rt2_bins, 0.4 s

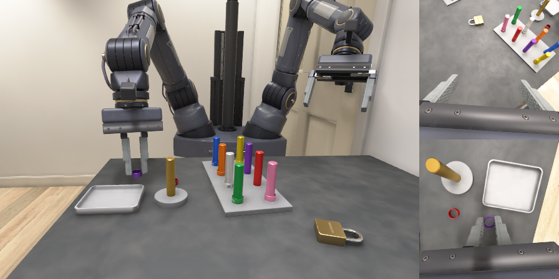R 615 -241 37, 19 7 -98, 33 -94 0, 19. L 519 194 166, 47 -33 -82, -58 -82 0, 110. Camera 1083 -102 226, -97 2 -26, 1 100 2

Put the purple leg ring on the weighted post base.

0 117 186 165 128 127 169 224 128 128 128 128 128 128 0
